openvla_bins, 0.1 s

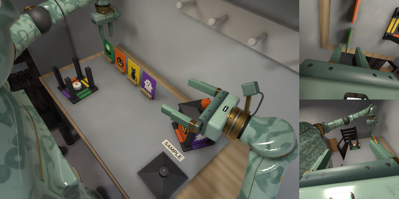R 76 -9 465, -78 -43 45, 62 -55 56, 110. L -214 -319 954, -5 67 74, -75 46 -47, 37. Base. Camera 695, 6 -65 -76

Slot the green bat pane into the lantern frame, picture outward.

128 128 128 128 128 128 255 128 128 128 128 129 130 87 128 128 128
